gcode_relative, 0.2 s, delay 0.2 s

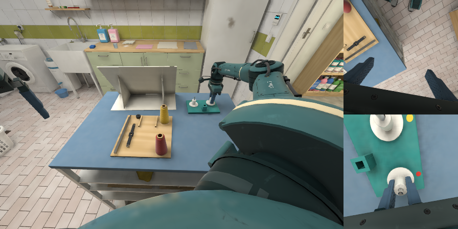R 383 -693 48, -1 0 -100, 74 -67 -1, 22. L 460 69 318, 0 0 -100, 0 100 0, 110. Base. Head -44 42. Camera 90 -58 510, 54 -52 -67, -69 -72 0

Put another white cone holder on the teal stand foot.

T1 G91 G1 X0.0 Y0.0 Z0.0 A0.0 B0.0 C0.0 S0.0
